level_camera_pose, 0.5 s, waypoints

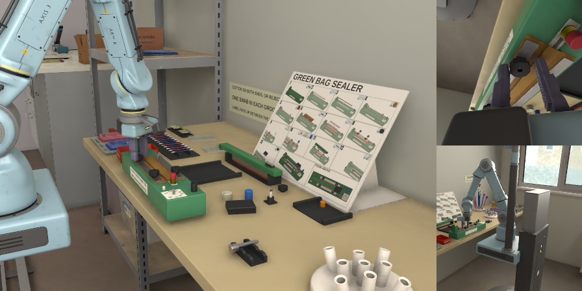R -212 337 1069, 0 100 -1, 44 1 90, 30. Base. Camera 417, 0 28 96, 100 0 0
R447584517500600499544501590030 B500500500

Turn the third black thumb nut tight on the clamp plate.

R449584517500600500469500595000
